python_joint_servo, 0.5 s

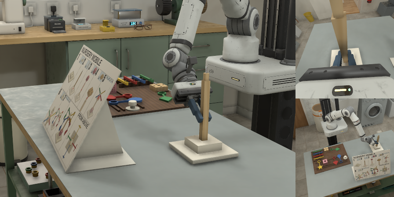R joints -30 51 98 100 43 -142, 565 459 907, 8 82 -57, 100 -10 1, 17. Torso joints 538. Base. Camera 1359 1547 1338, -47 -84 -27, -87 49 1
arm.servo_j([-0.517, 0.889, 1.707, 1.738, 0.746, -2.478])
arm.gripper.move(0.017)
torso.move(0.538)
base.move(0.000, 0.000, 0.000)

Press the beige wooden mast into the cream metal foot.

arm.servo_j([-0.517, 0.890, 1.705, 1.736, 0.744, -2.474])
arm.gripper.move(0.044)
